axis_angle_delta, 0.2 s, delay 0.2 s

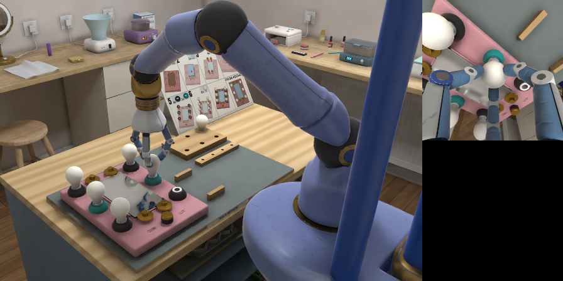R 505 128 115, 0 0 -100, -99 -17 0, 34, tips 0 -23 145, 22 13 146, -22 15 146. Base. Camera -315 753 696, 61 -64 -46, -72 -69 1

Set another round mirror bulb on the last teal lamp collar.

position: -0.1 0.1 -0.2; rotation: 0.00 0.07 1.00 7.9; gripper: 4.6; thumb: 0.0 -0.8 0.0; index: 0.6 0.3 0.0; middle: -0.7 0.3 0.0
base: 0.0 0.0 0.0
